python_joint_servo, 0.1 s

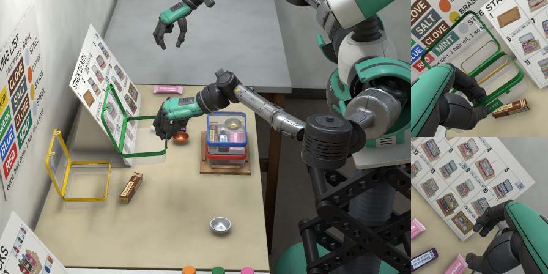R joints 116 72 -97 94 93 -56 3, 596 -345 204, 8 3 -100, 94 33 8, 34, tips 15 23 124, 24 72 125, 7 72 125, -10 40 66, -21 39 59. L joints 115 58 -103 121 42 -62 77, 582 162 182, 33 -3 -94, -94 1 -33, 0, tips 15 -40 124, 23 -54 125, 7 -53 125, -10 -42 56, -22 -42 51. Torso joints 201. Base. Camera 488 1582 1075, 0 -84 -54, -100 0 1
right.servo_j([2.019, 1.265, -1.688, 1.640, 1.630, -0.976, 0.044])
right.gripper.move(0.034)
right.move_thumb(0.015, 0.023, 0.124)
right.move_index(0.024, 0.072, 0.125)
right.move_middle(0.007, 0.072, 0.125)
right.move_ring(-0.010, 0.040, 0.066)
right.move_little(-0.021, 0.039, 0.059)
left.servo_j([2.005, 1.021, -1.804, 2.104, 0.736, -1.081, 1.346])
left.gripper.move(0.000)
left.move_thumb(0.015, -0.040, 0.124)
left.move_index(0.023, -0.054, 0.125)
left.move_middle(0.007, -0.053, 0.125)
left.move_ring(-0.010, -0.042, 0.056)
left.move_little(-0.022, -0.042, 0.051)
torso.move(0.201)
base.move(0.000, 0.000, 0.000)

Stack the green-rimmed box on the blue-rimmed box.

right.servo_j([2.020, 1.264, -1.687, 1.638, 1.631, -0.978, 0.043])
right.move_middle(0.007, 0.071, 0.125)
right.move_ring(-0.010, 0.041, 0.066)
left.servo_j([2.014, 0.934, -1.794, 2.197, 0.716, -1.212, 1.471])
left.move_thumb(0.017, -0.058, 0.116)
left.move_index(0.022, -0.045, 0.122)
left.move_middle(0.006, -0.044, 0.120)
left.move_ring(-0.011, -0.042, 0.056)
torso.move(0.200)
